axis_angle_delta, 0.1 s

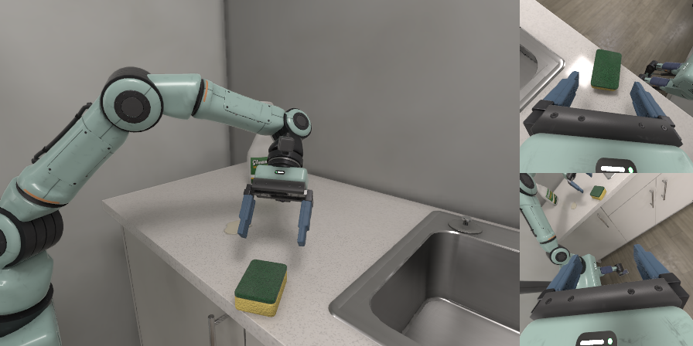R 310 -56 1165, -13 77 -62, 92 -14 -36, 94. L 237 522 992, 41 -57 -71, -81 -58 0, 94. Camera 599 220 1255, -76 58 -31, 61 79 -1

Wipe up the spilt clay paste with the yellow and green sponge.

right position: 0.0 0.0 0.0
left position: 0.0 0.0 0.0
